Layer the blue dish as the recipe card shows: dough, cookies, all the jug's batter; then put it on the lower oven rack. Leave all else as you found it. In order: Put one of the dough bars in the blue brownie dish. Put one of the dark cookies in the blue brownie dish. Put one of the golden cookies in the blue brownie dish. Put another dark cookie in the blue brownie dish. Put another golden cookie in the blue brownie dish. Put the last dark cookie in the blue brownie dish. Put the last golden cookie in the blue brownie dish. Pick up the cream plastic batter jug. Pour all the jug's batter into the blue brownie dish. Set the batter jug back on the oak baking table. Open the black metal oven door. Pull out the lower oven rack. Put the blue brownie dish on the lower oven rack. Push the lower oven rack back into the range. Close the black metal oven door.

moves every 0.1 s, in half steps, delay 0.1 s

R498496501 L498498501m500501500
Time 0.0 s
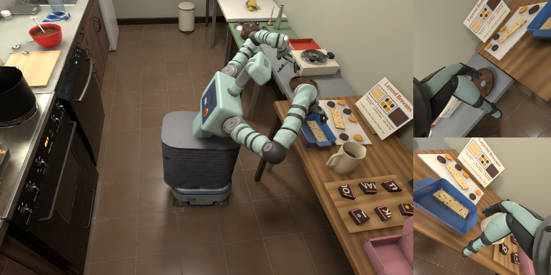C548 R634705466500600500600500503081t513490603i518589604m503590605e574691408 L627708574500600500400500497080t513510603i518411604m503410605e585693640

L505498509498498501500t500495501i500505501m500505500
L515500524496496502500
L532506548495490503500i500505501m500505500
L551512570493484504500t500495500i500505500m500505500
L564514586495482503500t500495501i500503501m500501500
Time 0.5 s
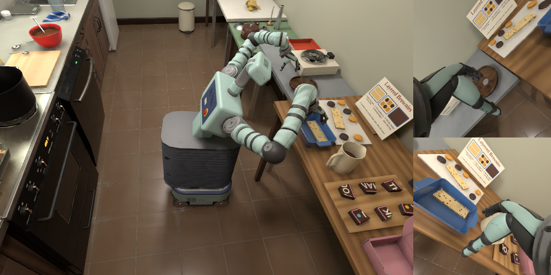C548 R634704466500600500600500503081t513490603i518589604m503590605e574691408 L635710584497600496401497489075t513505604i518418606m504417605e582697644

L568516593494480501500t500482501i500510501m500505500
R497498499 L568516595496478500500t500495501i500502500m500502500
L570516594499478498500t500485500i500510500m500506500
L570516594504476498500t500508499i500496499m499500500
L570516594505476497500m500499500
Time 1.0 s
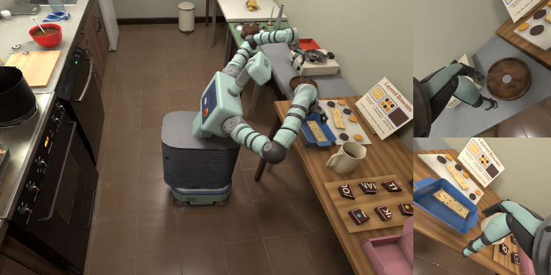C548 R634705466500600500600500503081t513490603i518589604m503590605e574692407 L655715610497600492405495469054t513491606i518426606m503422605e581704647

L568516591507478496500
L564516586512478496500
L553512569512480496500
L536508547510486497500
L518502525
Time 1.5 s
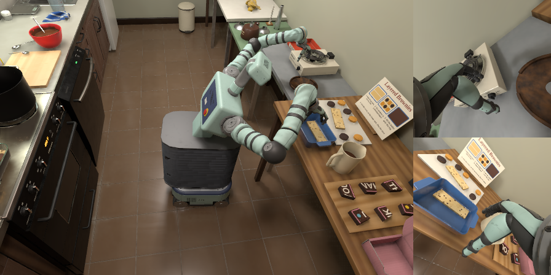C548 R634705466500600500600500503081t513490603i518589604m503590605e574692408 L671719631499600499412499452069t513501605i518420605m504420605e587708645

hold
L500496500
hold
hold
hold
hold
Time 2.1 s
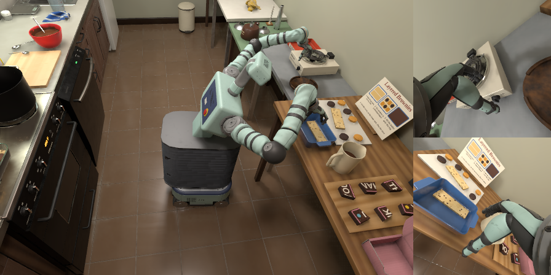C548 R634705466500600500600500503081t513490603i518589604m503590605e574692407 L672719632500600500412500452069t513501605i518420605m504420605e587708645

L495492498
hold
hold
hold
B500500497
B499501488
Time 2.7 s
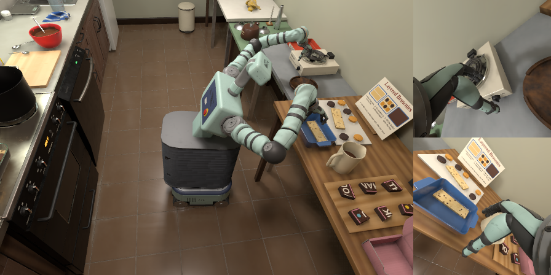C548 R634705466500600500600500503081t513490603i518589604m503590605e574692407 L672719632500600500412500452069t513501605i518420605m504420605e588708644

B499502476
B499502464
B498503453
L498496496 B497503444
B497504436
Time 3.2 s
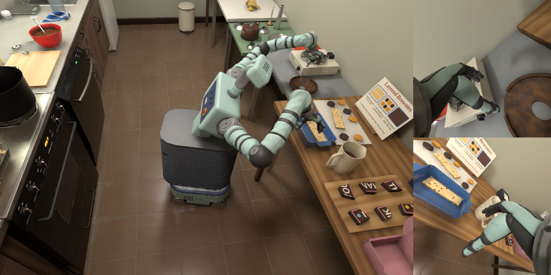C548 R622705449500600500599500488081t513490603i518589604m503590605e554692400 L685719607500600500406500466069t513501605i518420605m504420605e604708632

B497504431
B497505427
B497505427
B496504428
B497504431
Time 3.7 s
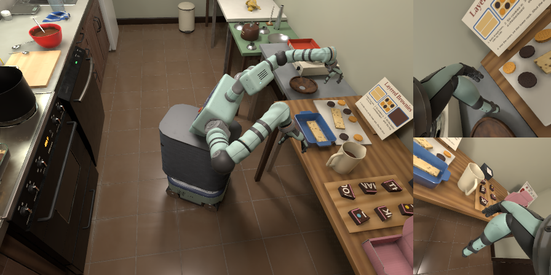C548 R595705422500600500592500461081t513490603i518589604m503590605e515692395 L699719557500600500400500493069t513501605i518420605m504420605e628708604

B497504437
B497504445
B498503454
B499502465
B499501477
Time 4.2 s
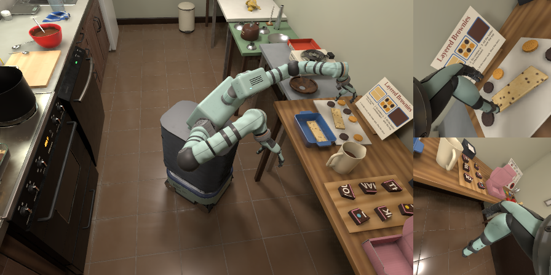C548 R571705409500600500582500443081t513490603i518589604m503590605e488692397 L700719520500600500401500513069t513501605i518420605m504420605e640708580

B499501490
hold
hold
hold
hold
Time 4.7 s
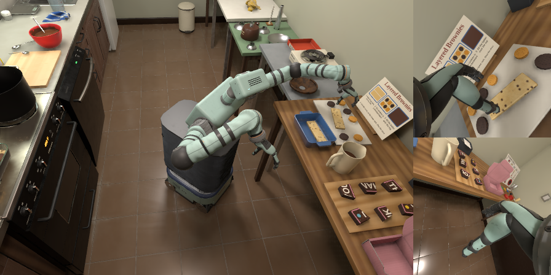C548 R569705408500600500581500442081t513490603i518589604m503590605e486692398 L699719517500600500401500515069t513501605i518420605m504420605e640708578

hold
hold
L498508501
L497520499
L498536496
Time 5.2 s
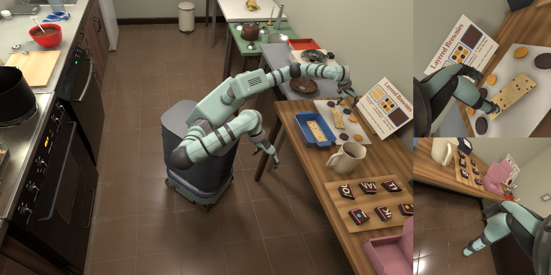C548 R569705408500600500581500442081t513490603i518589604m503590605e486692398 L699721517500600500401500515069t513501605i518420605m504420605e640709579

L498548496
L498552496
L498548496
L497534499
L496518500
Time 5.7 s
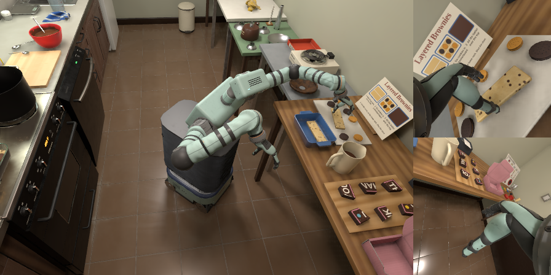C548 R569705408500600500581500442081t513490603i518589604m503590605e486692398 L699735516500600500401500515069t513501605i518420605m504420605e640713582

L498506501
hold
hold
hold
L498504501t500496500i500504500m500505500
L498514501
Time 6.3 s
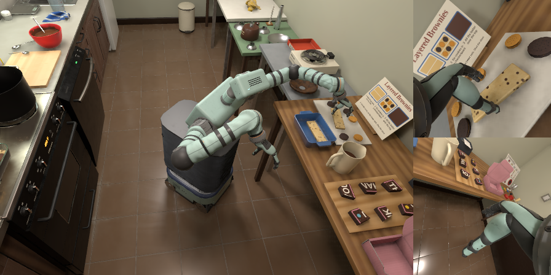C548 R569705408500600500581500442081t513490603i518589604m503590605e486692398 L700736516500600500401500515069t513501605i518420605m504420605e640714582

L500522500t500496500i500504500m500505500
L499524498t500499500i500501500m500501500
L497520499t500497500i500502500m500501500
L498512501t499500500i500501500
L498504501t500497500i500502500m500502500
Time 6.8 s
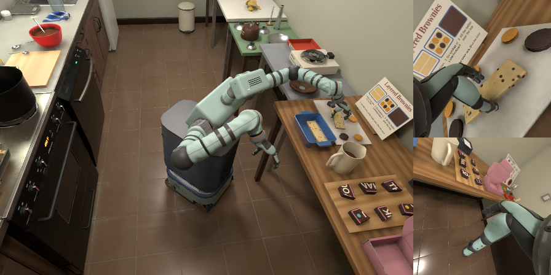C548 R569705408500600500581500442081t513490603i518589604m503590605e486692398 L700743515500600500401500515059t513497605i518425605m504425605e640716583

Lt500499500i501500500m500501500
Lt500497500i500502500m500501500
Lt500499500m500502500
Lt500496500i500505500m500505500
Li500505500m500505500
Lt500496500i500505500m500505500
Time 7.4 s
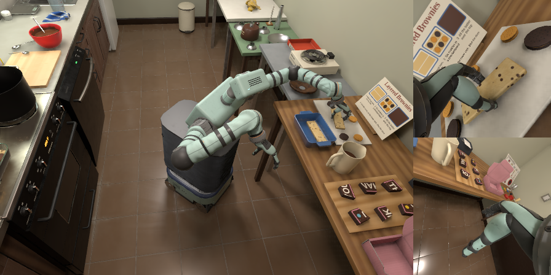C548 R569705408500600500581500442081t513490603i518589604m503590605e486692398 L700743515500600500401500515050t513493605i518430605m504430605e640716583

Lt500496500i500504500m500504500
Lt500498500i500501500m500501500
Lt500497500i500501500
Lt500496500i500502500m500501500
hold
Lt500496500i500503500
hold
Lm500502500
Lt500496500
L496492502
L496482500
L489466497
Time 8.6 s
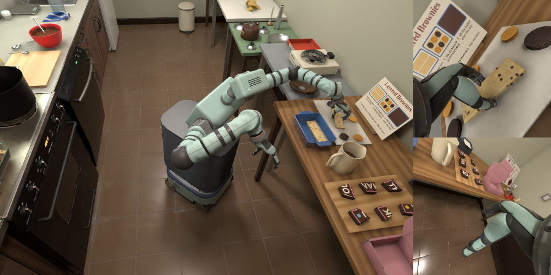C548 R569705408500600500581500442081t513490603i518589604m503590605e486692398 L700742515500600500401500515046t513491605i518433606m504432606e640715583

L478450489500496500500
L463438481500492500500
L450432474500488500500
L437440467500488500500
L427456460500486500500
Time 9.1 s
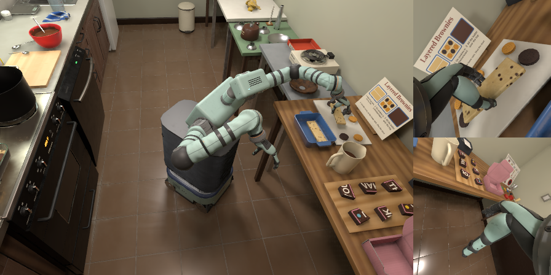C548 R569705408500600500581500442081t513490603i518589604m503590605e486691398 L689727509500600500400500507045t513491605i518433606m504432606e641709578

L418472457500486500500
L413486456500486500500
L411494452501486502500
L411498452501486502500
L412498454501486502500
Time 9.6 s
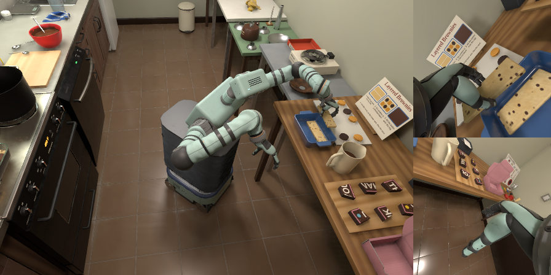C548 R569705408500600500581500442081t513490603i518589604m503590605e486692398 L665724496501600500400501493045t513490605i518433606m504433606e640699568

L415498455499488503500e484450448
L426502462498490501500t500496499i500503499m500503499e478448455
L445504473500492500500e479456464
L464502483i500503500e486474473
L480502492499498503500
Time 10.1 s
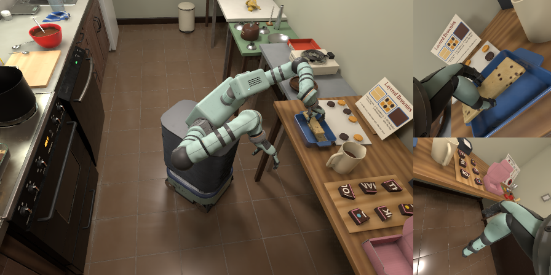C548 R568705408500600500581500442081t513490603i518589604m503590605e486692398 L648726487501600501401501485044t513490604i518434605m504434605e634687558

L493500499m500501500
hold
L499496503
hold
hold
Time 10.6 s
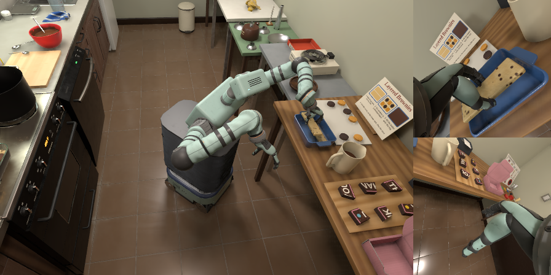C548 R569705408500600500581500442081t513490603i518589604m503590605e486692398 L647726486500600500401500484044t513490604i518434606m504433605e634686557

hold
Lt501495500i500503499m500503499
hold
L500496504
hold
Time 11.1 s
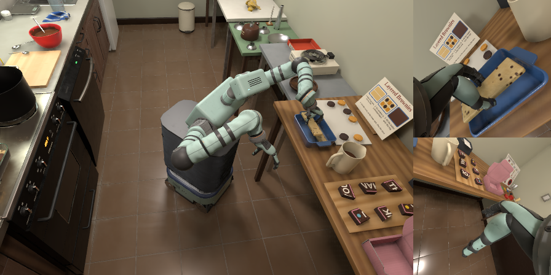C548 R569705408500600500581500442081t513490603i518589604m503590605e486692398 L647726486500600500401500484043t513490604i518434605m504434605e634686557

hold
hold
L501502502
L506512503
L509526504
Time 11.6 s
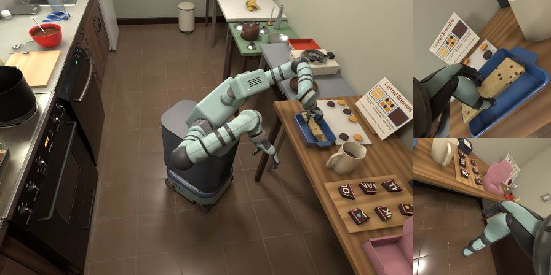C548 R569705408500600500581500442081t513490603i518589604m503590605e486692398 L648728487500600500401500484042t513489604i518434605m504434605e635687558

L509538504
L506544503
L501548502
L498542501
L498530501
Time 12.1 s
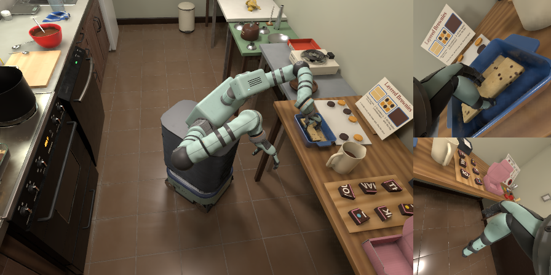C548 R569705408500600500581500442081t513490603i518589604m503590605e486692398 L650741487500600500401500484042t513489604i518434605m504434605e638693558

L499518503
L499510503t499497500i500502500m500501500
Lt500499500i500501500m500500501
Lt500501500i500499500m500499500
Lt500501500i500498500m500498500
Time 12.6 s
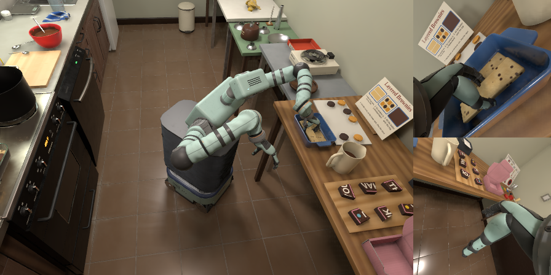C548 R568705408500600500581500442081t513490603i518589604m503590605e486692398 L650743487501600500401501484043t513491604i518435604m504435604e639695557

Lt500502500i500497500m500497500
L499504503t500502500i500496501m500496501
Lt500502500i500496501m500496501
L499504503i500495501m500495501
hold
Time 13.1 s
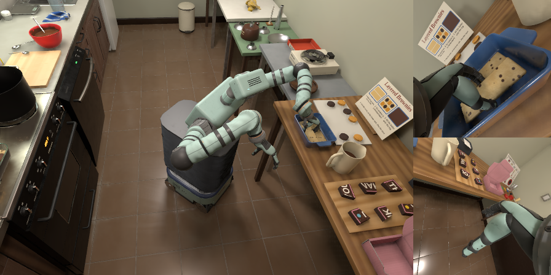C548 R568705408500600500581500442081t513490603i518589604m503590605e486692398 L650743487501600500401501484048t513493604i518433605m504432604e639695557

Lt501500500i500495501m500495501
Lt500499500i500495500
Li500495500
Lm500497500
Li500495500
hold
L502502504
L502494504
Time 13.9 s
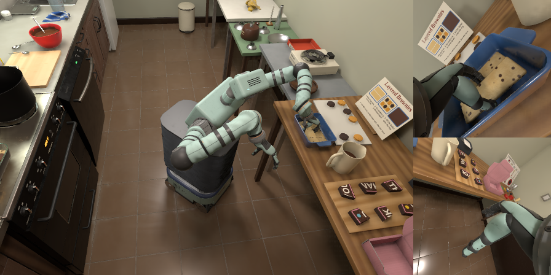C548 R568705408500600500581500442081t513490603i518589604m503590605e486692398 L650743487501600500401501485050t513493604i518431605m504430604e639695557

L502482504i500495500
L502458504i500498500m500500501
L501438502500502500500t500503500i500498500m500498500
L512430501499504498500t500504500m500497500e496490500
L530432497499506498500
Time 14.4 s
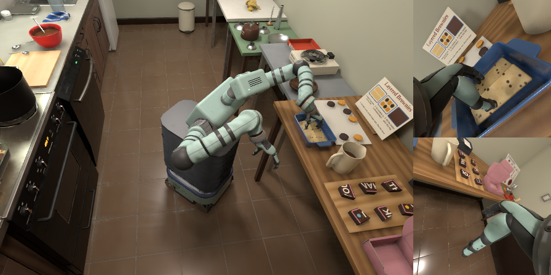C548 R568704408500600500581500442081t513490603i518589604m503590605e486691398 L652731487500600500401500486056t513495604i518426605m504426605e637691558

L556452495500512500500
L577472491500516500500
L589486489500516500500
L594496489499516498500
L594502489499518498500
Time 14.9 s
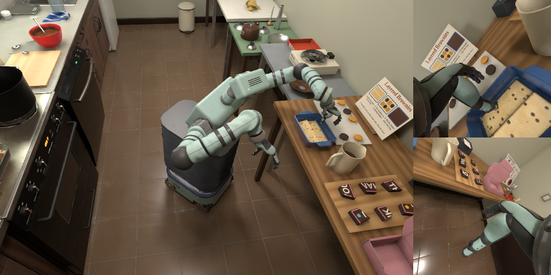C548 R569705408500600500581500442081t513490603i518589604m503590605e486691398 L673724484499600500400499500059t513496604i518425605m504425605e640698556

L590506491499518498500
L581518491498516496500
L569530493498514496500
L547540495499510498500
L526544498
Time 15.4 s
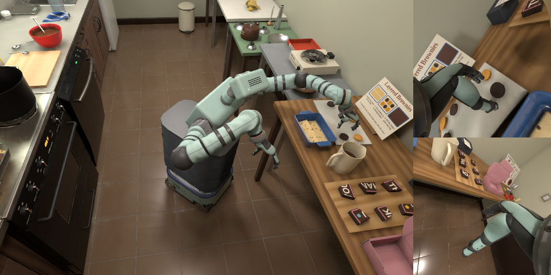C548 R569705408500600500581500442081t513490603i518589604m503590605e486691398 L693731481499600500401499513059t513496604i518425605m504425605e643707552

L509536500499502498500
L500522500
L498508501
hold
hold
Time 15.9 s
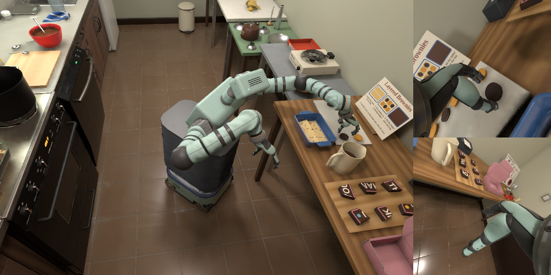C548 R569705408500600500581500442081t513490603i518589604m503590605e486691398 L695736481500600500401500514059t513496604i518425605m504425605e644710552

L501506502t500499500i500502500
L503514501t500497500i500504500m500503500
L504522498t500496500i500503500m500501500
L502526499t500492500i500505500m500503500
L501522502t500499500i500501500m500501500
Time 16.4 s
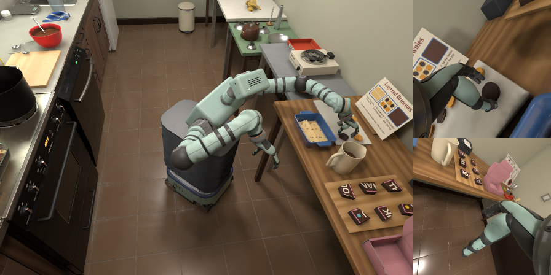C548 R569705408500600500581500442081t513490603i518589604m503590605e486691398 L696742480500600500401500514052t513492604i518429605m504427605e645713552

L499514503t499500500m500502500
hold
hold
Lt500497500i500504500m500503500
Lt500492500i500509500m500508500
Li500508500m500509500
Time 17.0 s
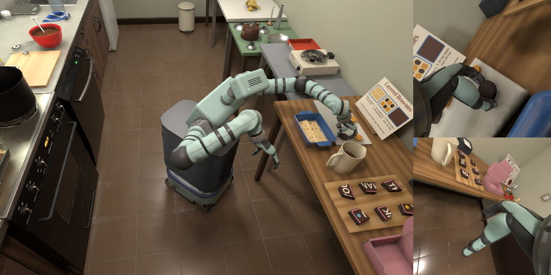C548 R569705408500600500581500442081t513490603i518589604m503590605e486691398 L696744480500600500401500514048t513491605i518431605m504430605e645714553

Lt500496500i500502500m500501500
Lt501494499i500503500m500499500
hold
Lt500493499i499505499m500502499
Li499506500
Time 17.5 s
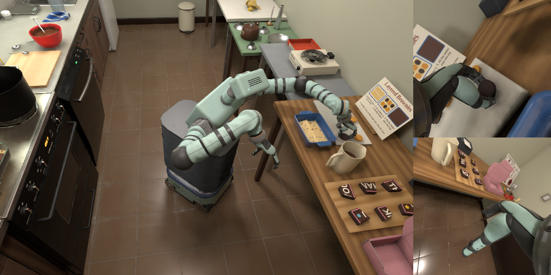C548 R569705408500600500581500442081t513490603i518589604m503590605e486691398 L696744480500600500401500514040t513486604i518434605m504433605e645714553

Lm500502500
Li500506499
L496488502i500506499
L493474504500502500500
L483452511499506498500
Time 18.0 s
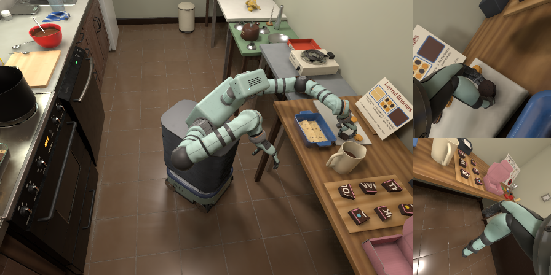C548 R569705408500600500581500442081t513490603i518589604m503590605e486691398 L696742480500600500401500514039t512486604i518435605m504434605e645713553

L468436521500512500500
L453430532500516500500
L442432540500520500500
L430452546501524502500
L421472551501524502500
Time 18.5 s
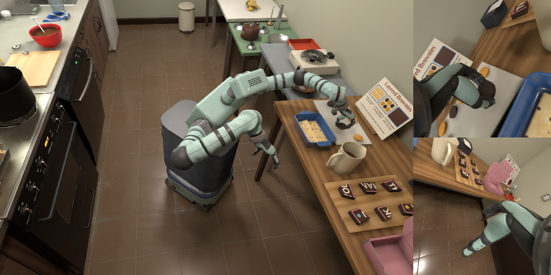C548 R569705408500600500581500442081t513490603i518589604m503590605e486691398 L684726488501600499404501529039t512486604i518436605m504434605e643706566

L415488554501522502500
L415496554501520502500
L430502546501516502500
L448506534501512502500
L469506519502508504500
